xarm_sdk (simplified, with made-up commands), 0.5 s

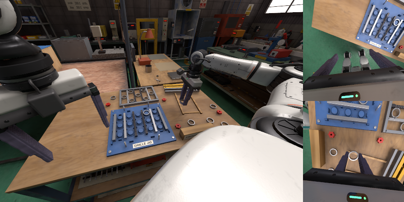R 351 -535 943, 5 7 -100, 84 -54 1, 39. L 372 -22 1093, 0 0 -100, 0 -100 0, 128. Base. Head -43 39. Camera 132 -59 1338, 57 -53 -63, -68 -73 0
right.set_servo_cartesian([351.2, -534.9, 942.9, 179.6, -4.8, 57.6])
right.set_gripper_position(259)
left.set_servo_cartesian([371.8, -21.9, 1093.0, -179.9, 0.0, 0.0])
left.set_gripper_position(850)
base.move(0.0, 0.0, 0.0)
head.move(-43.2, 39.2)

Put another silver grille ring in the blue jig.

right.set_servo_cartesian([389.4, -408.5, 941.9, 179.9, -7.9, 59.8])
right.set_gripper_position(194)
left.set_servo_cartesian([372.0, -21.9, 1092.9, -180.0, 0.0, 0.0])
